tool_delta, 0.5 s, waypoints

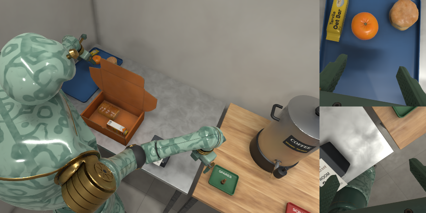R 258 920 382, 0 100 0, 63 0 -78, 110. L -322 1032 1043, 26 89 38, 82 1 -57, 78. Base. Camera 1144, 9 81 57, 99 -11 0

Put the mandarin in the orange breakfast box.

R500500500 L541477537507501485500 B500500500
